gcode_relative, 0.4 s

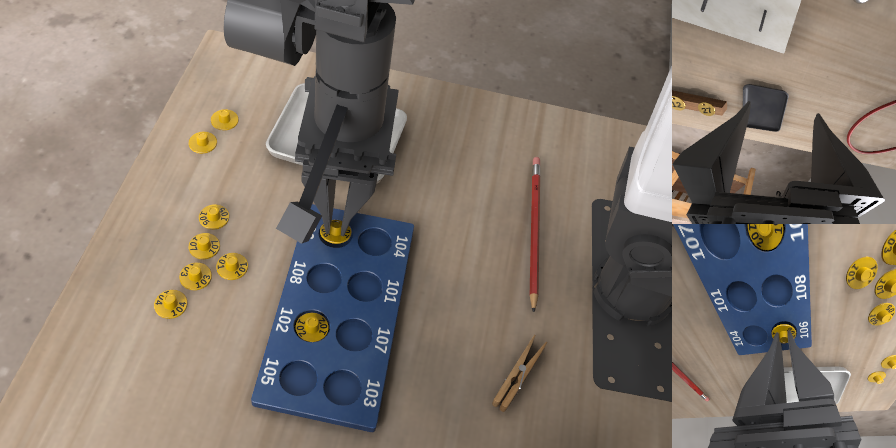R 327 -300 28, 0 -1 -100, 100 2 0, 10. L 399 296 127, 0 -1 -100, 0 100 -1, 75. Camera 278 108 596, 7 -58 -81, -98 -18 4

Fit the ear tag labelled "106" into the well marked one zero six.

T1 G91 G1 X1.3 Y0.2 Z-0.6 A-0.1 B-0.2 C0.1 S0.3
